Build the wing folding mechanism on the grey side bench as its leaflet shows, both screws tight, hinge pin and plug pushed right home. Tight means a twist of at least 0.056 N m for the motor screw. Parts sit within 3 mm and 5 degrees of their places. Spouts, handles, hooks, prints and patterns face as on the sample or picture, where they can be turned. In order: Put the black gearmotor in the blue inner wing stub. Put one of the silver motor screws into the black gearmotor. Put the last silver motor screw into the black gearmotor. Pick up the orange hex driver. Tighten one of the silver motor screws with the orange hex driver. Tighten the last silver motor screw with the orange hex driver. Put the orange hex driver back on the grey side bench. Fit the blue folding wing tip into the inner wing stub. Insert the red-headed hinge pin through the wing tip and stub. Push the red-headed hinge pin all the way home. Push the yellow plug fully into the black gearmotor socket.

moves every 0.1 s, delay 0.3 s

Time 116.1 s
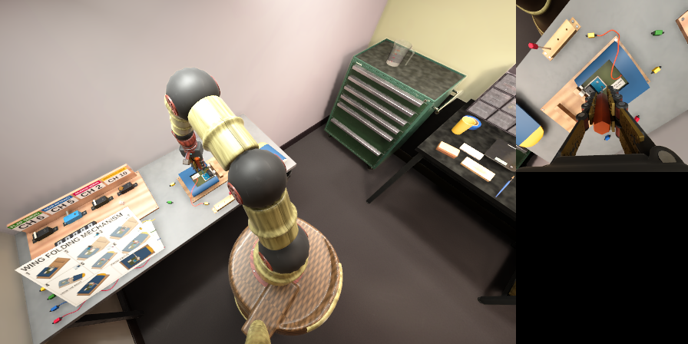C558 R424727396501600502400501503021e465575343

R498499500500556500500
R499499500501556500500
R500499501501557500500
R500499501500557501500
R501499502500557500500
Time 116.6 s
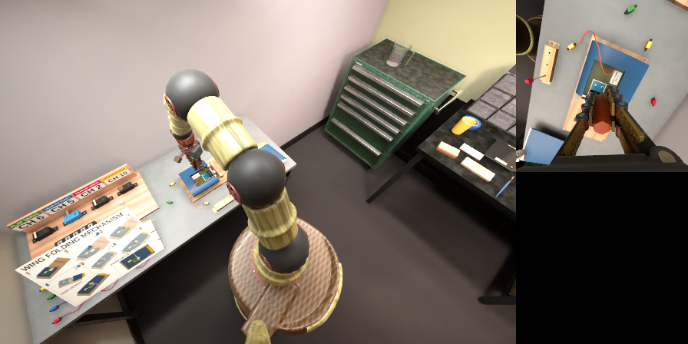C558 R423727396503600501424501565021e464577343

R501499501500557500500
R501499501500557499500
R501499501500553499500
R501499500500533500500
hold
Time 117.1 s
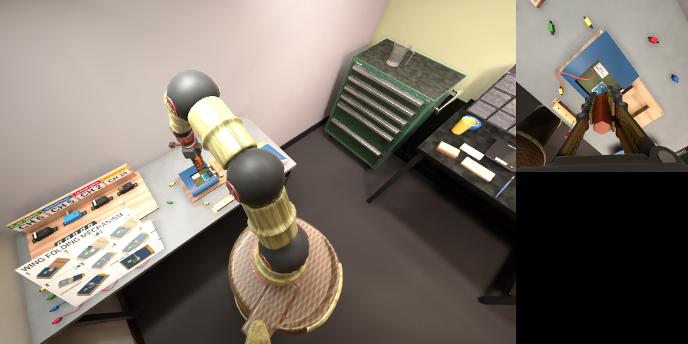C558 R423727398502600499521501598021e464578344

hold
R500499498500500499500
hold
hold
hold
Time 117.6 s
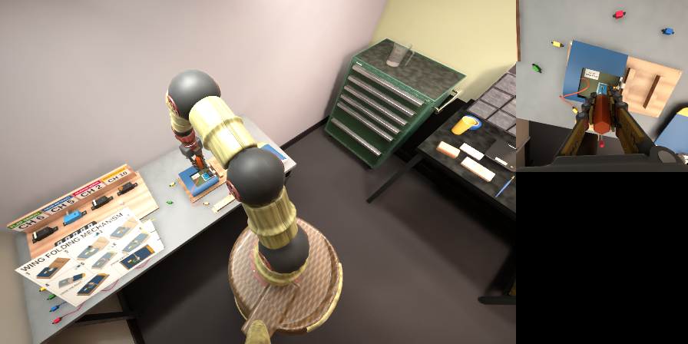C558 R423727398502600498558500582021e464578345

R501497499499497501500
R501495498500493501500
R501494498500485500500
R500495498500475499500
R499497497500462500500
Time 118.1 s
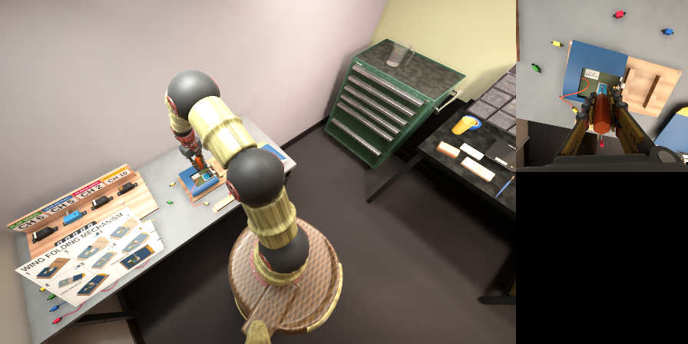C558 R423727398502600498555501583021e465577344

R499498497500451500500
R501498497500446500500
R502498496500446500500
R502498496500446500500
R502498497500446500500
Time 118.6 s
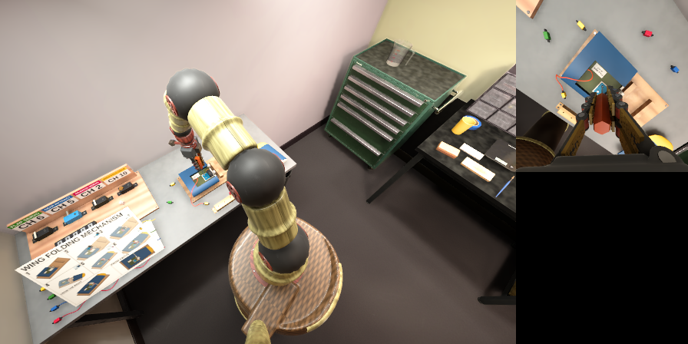C558 R423726397503600500491500600021e464576343

R503498498500446500500
R503498498500446500500
R503499498500445500500
R504499499500445500500
R504498500500446500500
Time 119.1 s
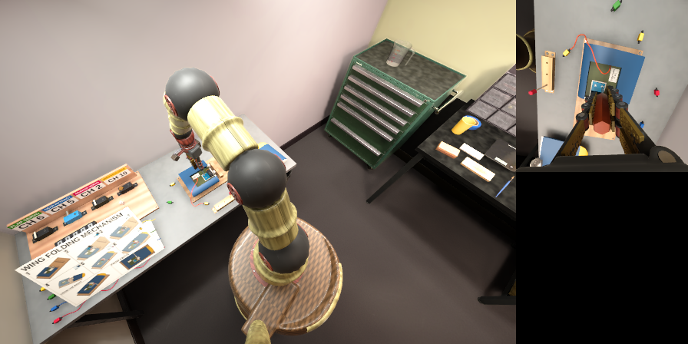C558 R424725396502600502410500544021e465575342

R503497500500446500500
R503498501500445499500
R502498501500445499500
R502498501500446500500
R502498501500446500500
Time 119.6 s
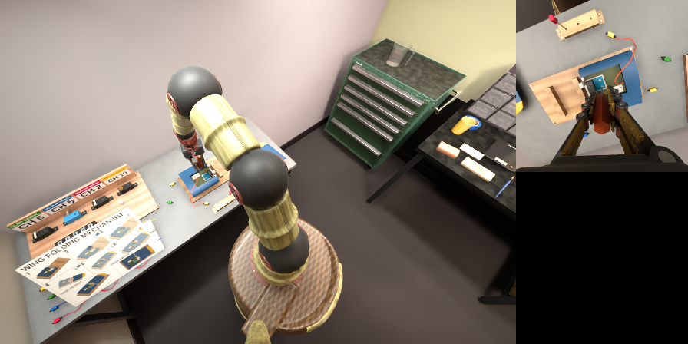C558 R425725396499600502416500445021e466574342

R501499501500445500500
R500499502500445500500
R500498502500446500500
R500498501500450500500
R500499500
